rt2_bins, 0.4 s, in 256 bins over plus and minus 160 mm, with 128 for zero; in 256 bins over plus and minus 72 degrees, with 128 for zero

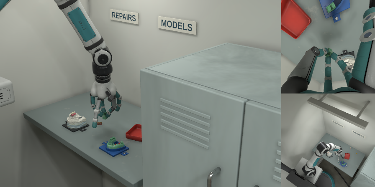R 510 -151 90, 6 9 -99, -17 98 7, 12, tips 0 -13 147, 112 -36 129, 9 12 147, -8 12 146, -56 -18 147. Base. Camera -341 -1144 695, 68 63 -37, 67 -74 -2

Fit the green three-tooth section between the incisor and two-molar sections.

0 79 62 114 129 128 149 255 128 128 128 128 128 128 128 128 128 128 128 128 128 128 128 128 128 128
